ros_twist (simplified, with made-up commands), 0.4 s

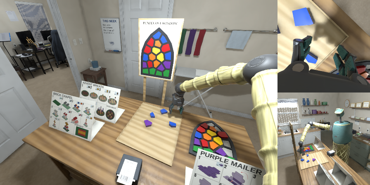R 873 -323 946, -1 0 -100, -7 -100 0, 78. Base. Head 0 33. Camera 139 -2 1626, 83 0 -55, 0 -100 0

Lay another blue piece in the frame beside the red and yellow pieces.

twist: {linear: {x: 0.100, y: 0.164, z: -0.032}, angular: {x: -0.01, y: 0.00, z: -0.52}}
gripper: {position: 0.078}
cmd_vel: {linear: {x: 0.000, y: 0.000}, angular: {z: 0.000}}
head: {pan: 0.00, tilt: 0.00}
